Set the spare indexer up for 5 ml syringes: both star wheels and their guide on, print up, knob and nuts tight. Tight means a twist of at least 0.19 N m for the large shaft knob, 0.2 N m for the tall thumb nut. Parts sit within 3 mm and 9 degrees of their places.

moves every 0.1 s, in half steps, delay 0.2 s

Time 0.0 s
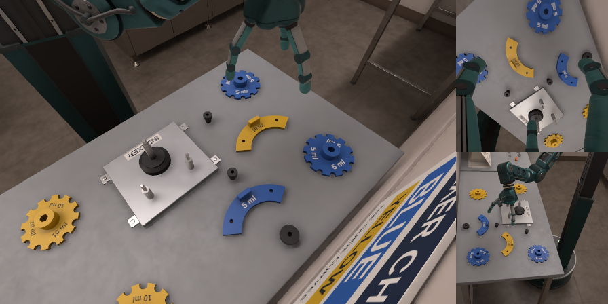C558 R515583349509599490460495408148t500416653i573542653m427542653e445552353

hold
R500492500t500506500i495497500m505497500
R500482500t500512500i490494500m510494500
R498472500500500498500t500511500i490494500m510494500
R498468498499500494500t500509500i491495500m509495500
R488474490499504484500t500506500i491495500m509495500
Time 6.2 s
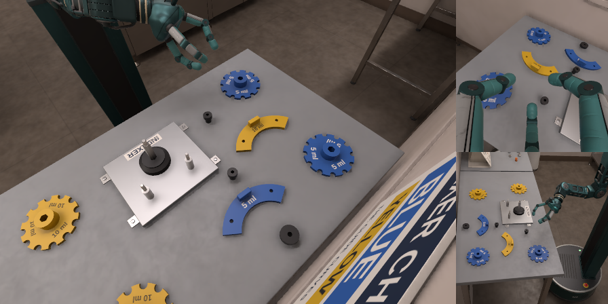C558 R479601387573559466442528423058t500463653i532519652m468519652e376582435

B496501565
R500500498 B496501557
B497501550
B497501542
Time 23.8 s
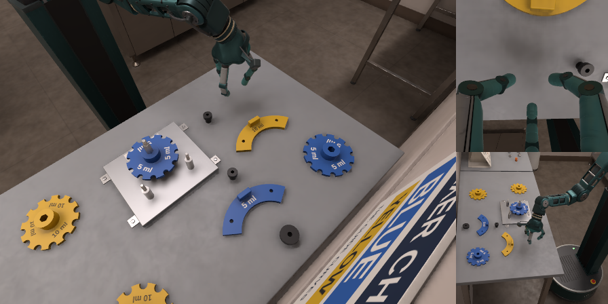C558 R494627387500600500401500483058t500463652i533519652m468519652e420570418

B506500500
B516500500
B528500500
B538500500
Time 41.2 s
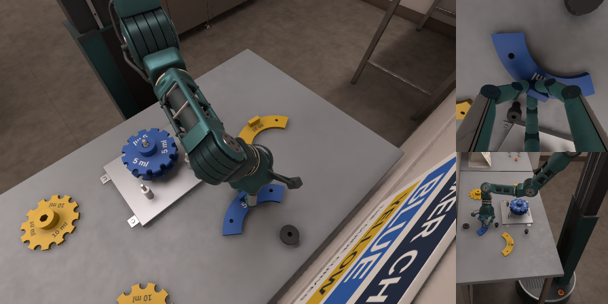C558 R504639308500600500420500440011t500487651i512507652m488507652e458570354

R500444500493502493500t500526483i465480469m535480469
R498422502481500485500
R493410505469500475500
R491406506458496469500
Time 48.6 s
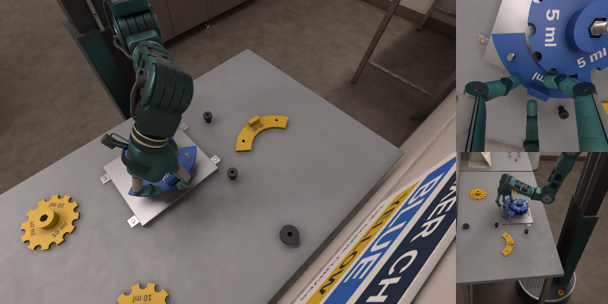C558 R459625309501600503575497566046t500468652i527516652m473516652e444581377

R506428501479492494500
R514442501464488492500
R525468502449482489500
R536490497439476487500
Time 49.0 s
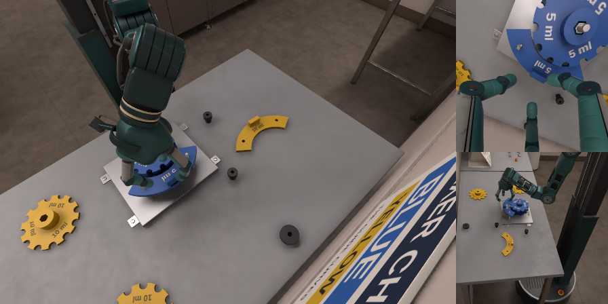C558 R460612308504600492572502569054t500464652i531518652m470518652e444581378

R548502493432472484500
R557502491430468484500
R565504488434466486500
R571504487441466491500
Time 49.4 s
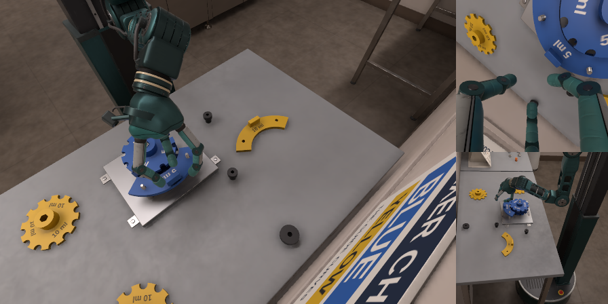C558 R468609306518586452561528574054t500464652i531518652m469518652e435582397

R575506486457468496500
R575506486472468501500
R572502483487470508500
R570502483501474518500
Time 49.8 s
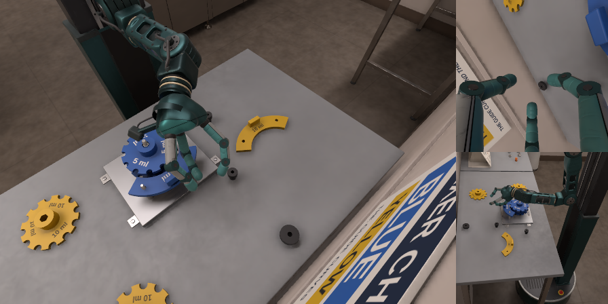C558 R483609303535563431546552572054t500464652i531518652m469518652e426581405

R564502482515476524500
R560506483524478528500
R560518483532478533500
R564536482541476537500
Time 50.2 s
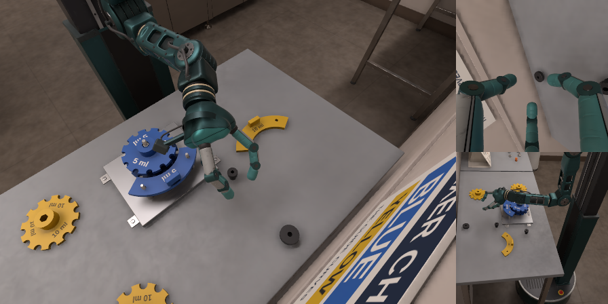C558 R497609300539570440525555580054t500464652i531518652m469518652e432582397

R560552483548478542500
R554560484551480543500
R545562488548484540500
R531558490543490535500
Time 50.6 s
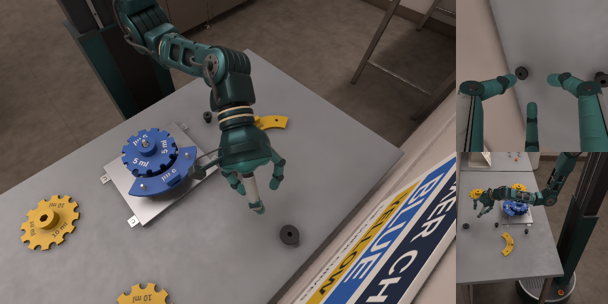C558 R509618297523592470499531595054t500464652i531518652m469518652e448581381

R517542495531494525500
R508524497521498516500
R500510500
R498502500502500502500
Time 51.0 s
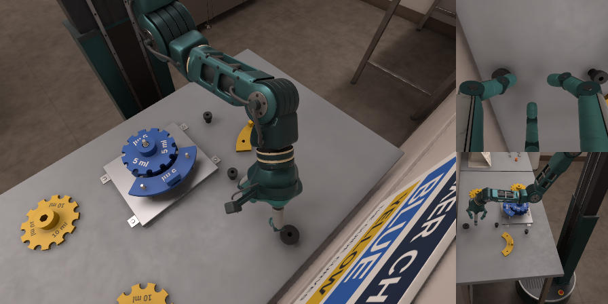C558 R515629296502600497488503599054t500464652i531518652m469518652e465573364

hold
hold
B501500500
B510500500
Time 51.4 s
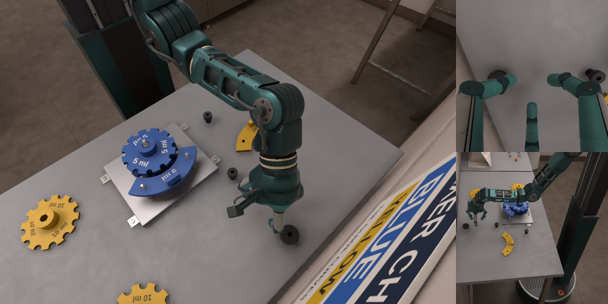C558 R514630296500600500488500599054t500464652i531518652m469518652e467571361

B524500500
B535500502
B536500503
B527500503
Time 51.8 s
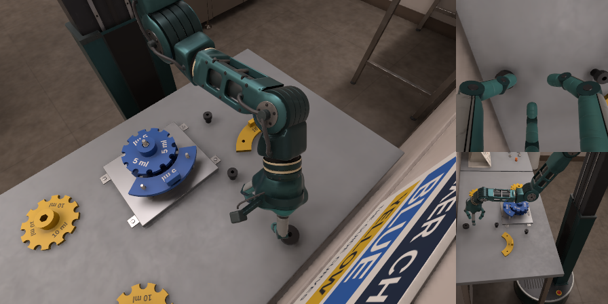C558 R517629292501600499489501599054t500464652i531518652m469518652e469571358

hold
hold
hold
hold
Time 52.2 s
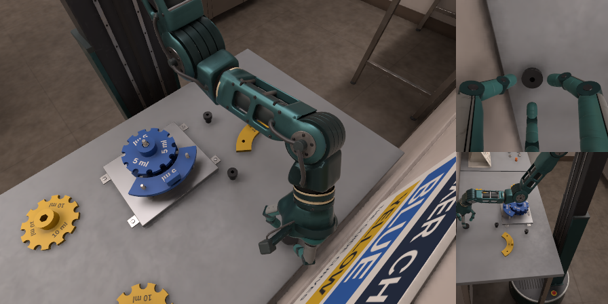C558 R526631283500600501488499599054t500464652i531518652m469518652e477571350

hold
hold
hold
hold
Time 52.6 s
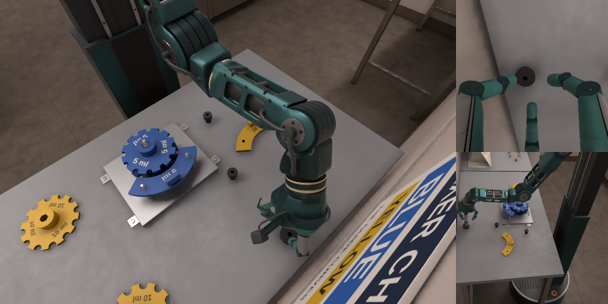C558 R524629286501600499488501599054t500464652i531518652m469518652e477571350

hold
R497496505
R500500500
R505506495
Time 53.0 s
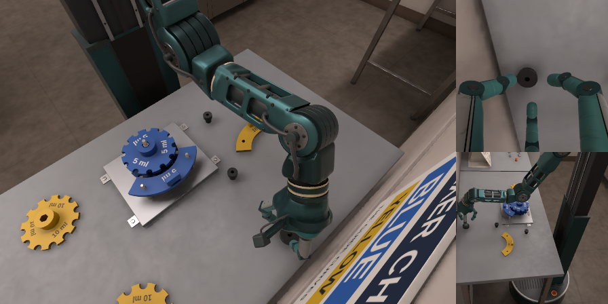C558 R524630285500600500488500599054t500464652i531518652m469518652e477571350

R507512493
R507514495
R506518497
R504528497500500500500
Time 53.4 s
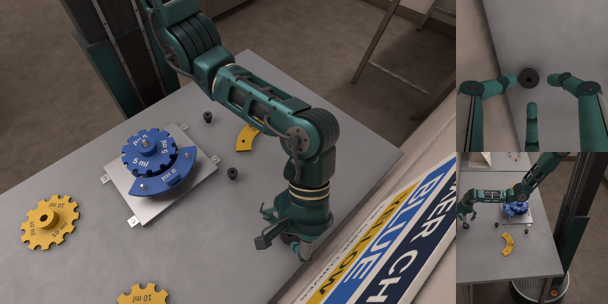C558 R525631284500600500488500599054t500464652i531518652m469518652e477570350

R502538498
R502538498
R502530500
R500518500
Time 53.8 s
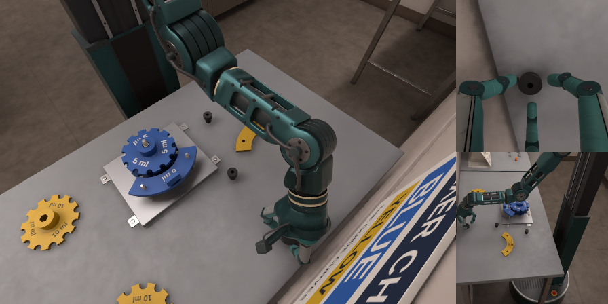C558 R526638284500600500488500599054t500464652i531518652m469518652e479569348

hold
hold
Ri499499500
Rt500506500i494497500m505497500
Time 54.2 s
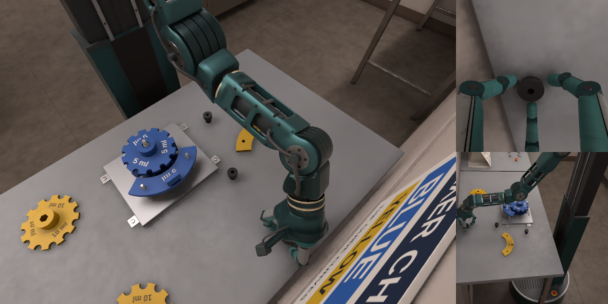C558 R526641283500600500488500599054t500464652i531518652m469518652e479568347

Rt500511500i490494500m509495500
Rt500511500m509495500
Rt500505499i492495498m508496498
Rt500515493i479488489m521488489
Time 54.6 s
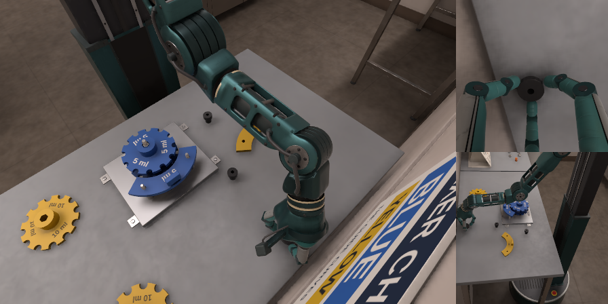C558 R526641283500600500488500599040t500472652i524514652m475514652e479569348

Rt500526486i467481477m533481478
R500492500t500529484i465480474m535479475
R500480500i464479474m535480475
R500456500
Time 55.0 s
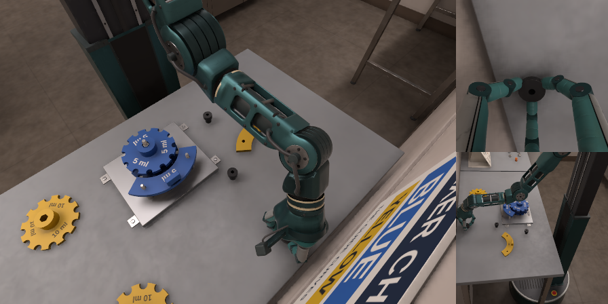C558 R526641283500600500488500599033t500475651i521512651m478513651e479569348

R500432500i464479474
R493416495500498500500
R480412490
R460416479502494500500
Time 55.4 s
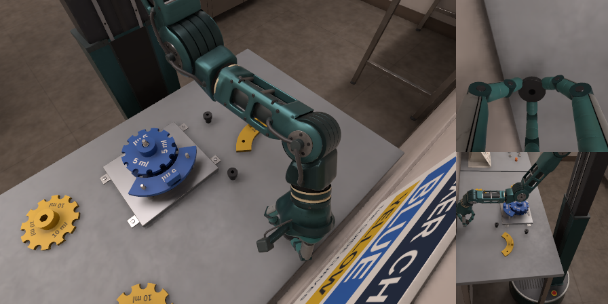C558 R526630283500600500488501599033t500475651i521512651m478513651e478570349

R443424468502490502500
R427442457500488502500
R418460452500488500500
R416482454502488500500
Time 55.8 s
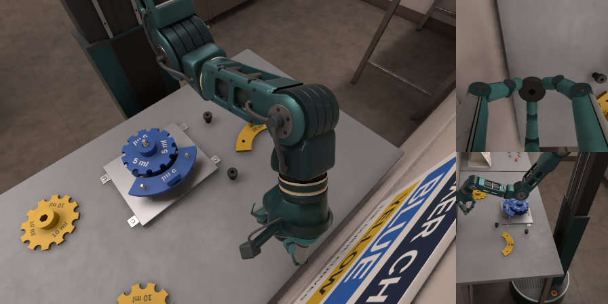C558 R519615279500600500484500599033t500475651i521512651m478513651e475570347

R423494459500490500500
R447498469500492500500
R470500483
R488500492
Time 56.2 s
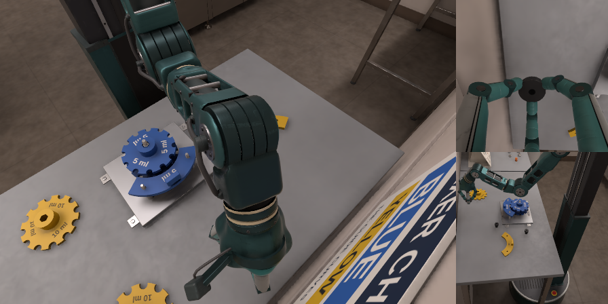C558 R500610269501600500475500597033t500475651i521512651m478513651e468571343

hold
hold
hold
B496500500
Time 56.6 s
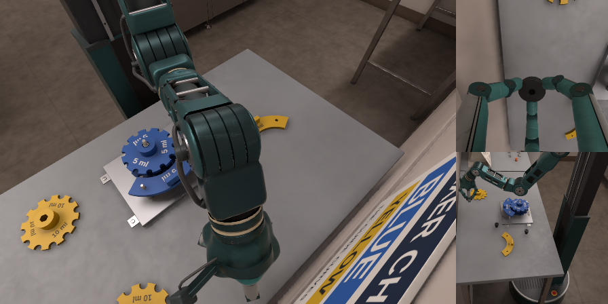C558 R498610267500600500474500597033t500475651i521512651m478513651e466570342

B487500500
B475500500
B463500499
B453500499
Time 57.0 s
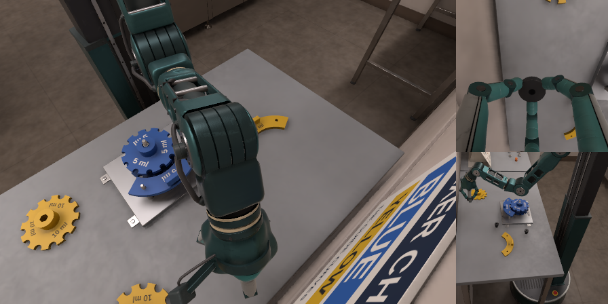C558 R497610268500600501474500597033t500475651i521512651m478513651e465570343

B445500499
B439500499
B434500500
B431500500
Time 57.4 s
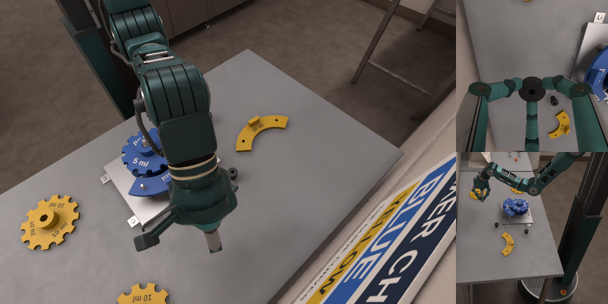C558 R485610283500600500474500597033t500475651i521512651m478513651e453570357

B430500500
B432500500
B436500500
B442500500
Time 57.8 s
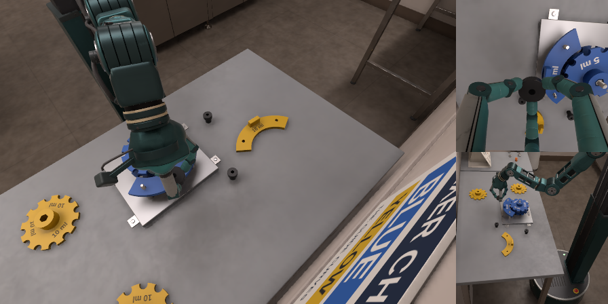C558 R464610307500600500474500597033t500475651i521512651m478513651e434570378

B449500500
B458500500
B469500500
B480500500
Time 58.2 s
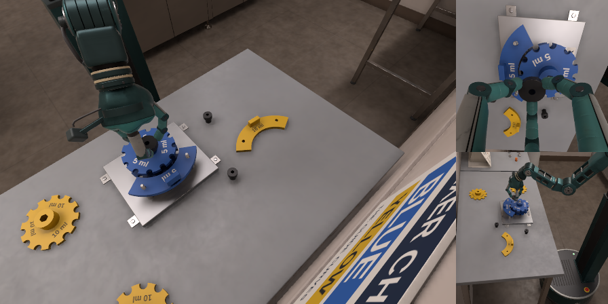C558 R448610325501600500474500597033t500475651i521512651m478513651e418570397

hold
hold
hold
hold
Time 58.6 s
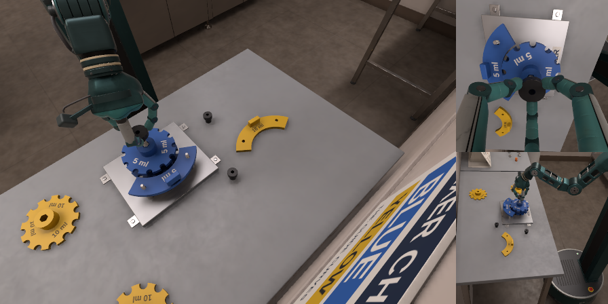C558 R443609330501600500474500597033t500475651i521512651m478513651e411570404

hold
R497496505
hold
hold
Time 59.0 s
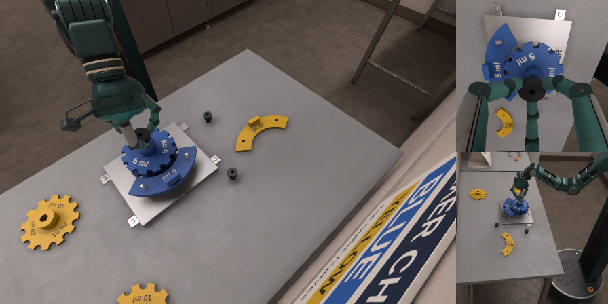C558 R444610329500600500474500597033t500475651i521512651m478513651e412570404

hold
R502504500
R500506502
R501508504
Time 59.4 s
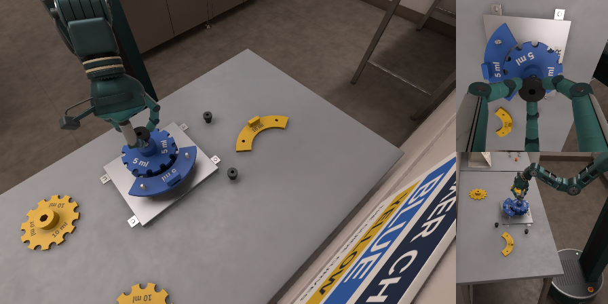C558 R444610329500600500474500597033t500475651i521512651m478513651e412570404

R500510502
R500514502i465478473m535480475
R500518500
R500518500
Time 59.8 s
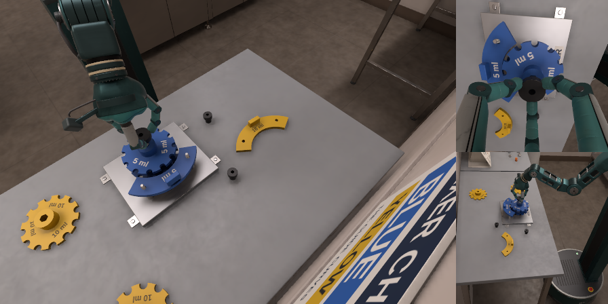C558 R444612330500600500474500597033t500475651i521512651m478513651e412571404

R500518500500504500500i465478474
R502512498500530500500
R502506500500560500500
R502506500500588502500
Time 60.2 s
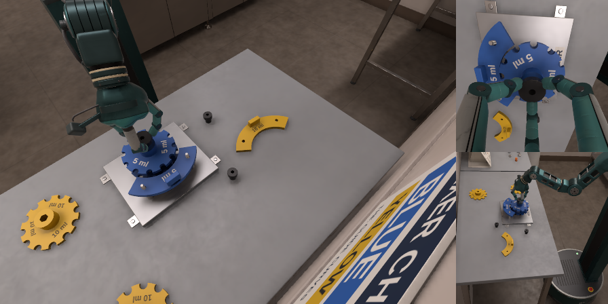C558 R444615330500600500475500597033t500476651i522512651m478513651e411571405

R502506500500606502500
R504506499500614502500i465478474
R502504500500616500500i465478474
R502504500500618500500i465478474
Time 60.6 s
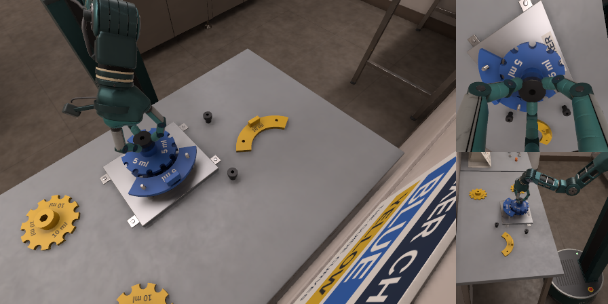C558 R444615330500600500540500592033t500476651i522512651m478512651e416568403

R504504499502616502500i465478474
R504504499502602502500i465478474
R502504500500580502500i465478474
R502504500500546500500i465478474
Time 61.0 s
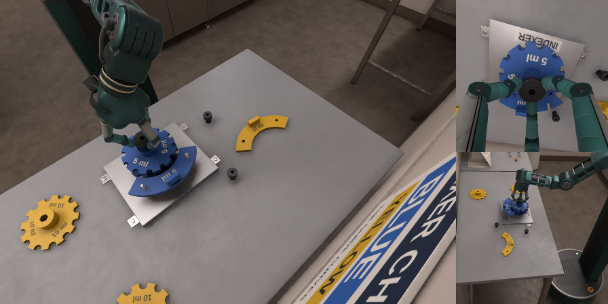C558 R444615330500600500594500534033t500475651i521512651m478512651e424559393

R502504500500518500500i465478474
Ri465478474
Ri465478474
R502504500502500500500t500522489i472482482m528484483
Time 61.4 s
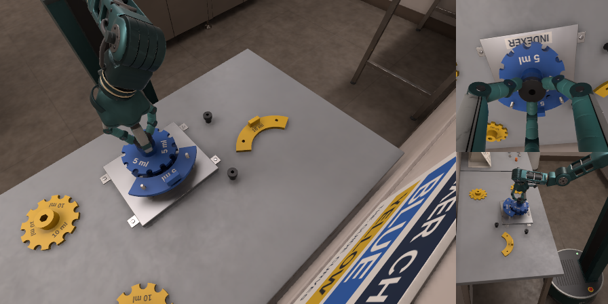C558 R444615330500600499600500506033t500475651i521512651m478512651e427552387

R502502498t500508497i490493496m510494496
R500502498500496500500t500499500i500500501m500500501
R500502498500472500500t500499500i501500500m499501500
R500504498500440500500t500499500i501500500m499501500
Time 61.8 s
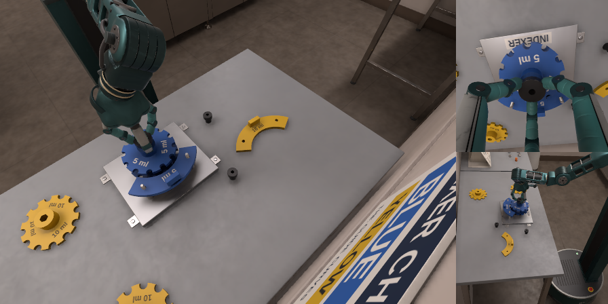C558 R444615330500600500600500506034t500475651i522513651m478513651e427551387

R500504498500412500500t500498499i501500499m498501499
R498502500500394500500t500494500i505503499m495503500
R498500500500386500500t500492501i506504500m494504501
R498500500498384498500t500499502i502501501m500500502
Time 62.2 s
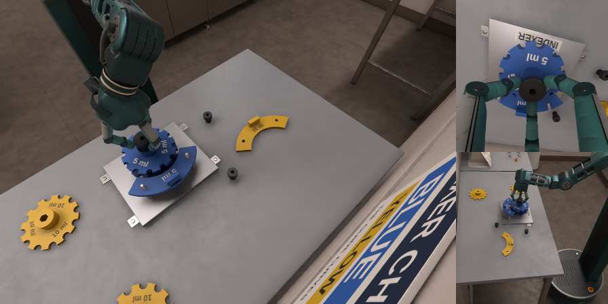C558 R444615329500600501586500551041t500472651i526515652m476514651e425558393

R498500500498384498500t500506501i502501501m502499501
R498500500500386500500t500509500m504498500
R498500498500400500500t500505500m505497500
R500500498498426498500t500502500i495497499m505497499
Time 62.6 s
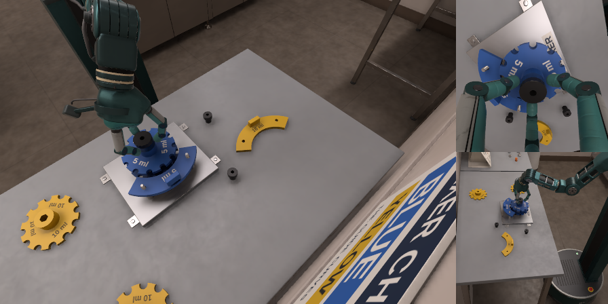C558 R444615330500600501531499595047t500469652i530517652m473515653e416568402

R498500500498484498500t500512495i481489493m517490492
R498500502500542500500t500523488i468481483m530483481
R496500503502586500500t500526485i467481479m535480475
R498500500502608500500t500523487i471483482m532482478
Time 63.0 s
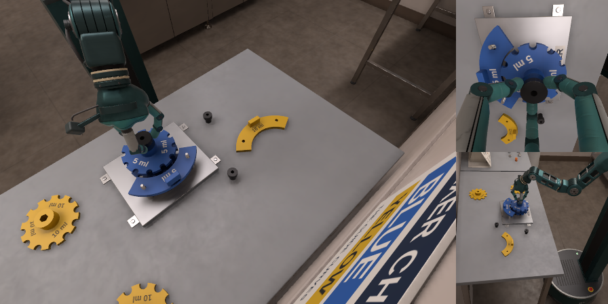C558 R444615329500600500487500599034t500477651i524514651m478513652e412571405

R498498502500616502500t500521489i472484483m530483480
R498498502500618502500i472484484m529483481
R500498502500618502500t500520490
R502498502500616502500t500515493i479488489m523487487
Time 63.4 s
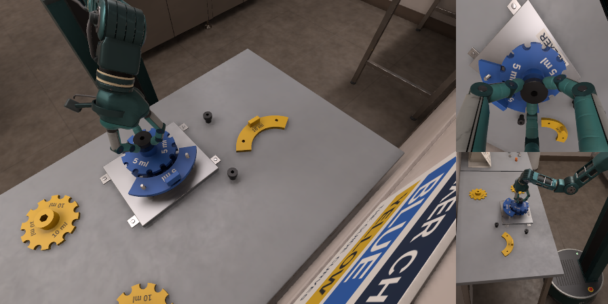C558 R443616329501600500557499582032t500478650i523514651m479512651e418567401

R502498502500602502500t500505498i492496497m508495497
R502498502500576502500t500499500i500500501m499500500
R504498499500518502500i501500500m499501500
R504498499500460500500t500499500i501501500m499501500
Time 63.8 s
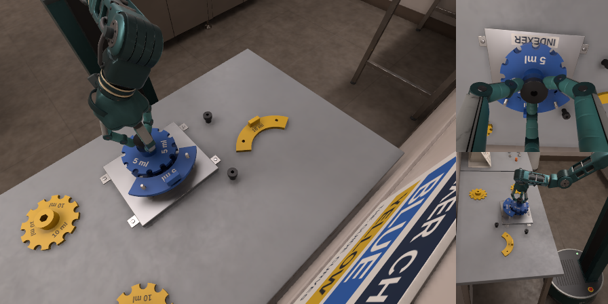C558 R443616329501600500598499520034t500477651i524514651m478513652e425556390

R502500502500416500500t500499499i501501499m498501499
R500500502500394500500t500494500i504503500m494503500
R500500502500386500500t500491501i507504501m493504501
R498500500500386500500t500495501i500500501m501500501
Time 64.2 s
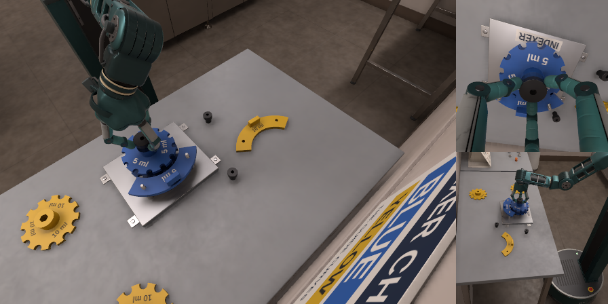C558 R444616330500600501586499551040t500473651i527515651m476514651e424558393

R498500500498386500500t500497501i493496501m503498501
R498500500498388500500i491495500
R498500500500400498500t500499501i496498500m504498500
R498500498500426498500t500505499i493496497m507496497
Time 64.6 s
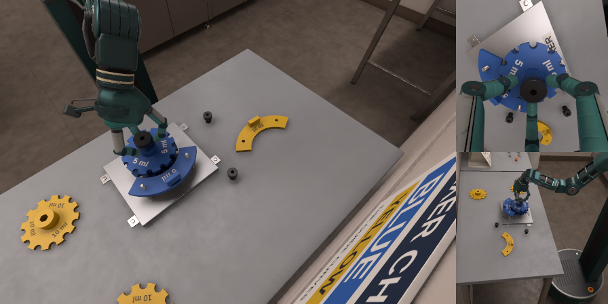C558 R444615330500600501531499595047t500467652i528516652m474515652e417568402

R498500498500484500500t500519494i479488489m522487489
R498500498500542500500t500529487i467481478m534480477
R500500498500584500500t500526486i465480474m537479473
R500498498500606500500t500523487
